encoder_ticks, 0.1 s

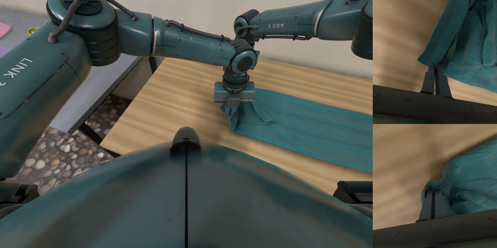R joints 100 20 -126 61 -72 74 66, 589 -220 871, -1 -17 -99, -51 -84 15, 4. L joints 96 -10 -109 74 106 -65 70, 405 -155 874, -5 -14 -99, -15 -98 15, 5. Torso joints 363. Base. Head 0 57. Camera 99 0 1277, 54 0 -84, 0 -100 0
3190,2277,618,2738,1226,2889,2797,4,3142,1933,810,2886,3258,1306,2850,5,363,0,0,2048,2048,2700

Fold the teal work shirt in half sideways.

3221,2302,614,2783,1199,2906,2801,0,3151,1926,835,2881,3273,1301,2836,4,363,0,0,2048,2049,2699
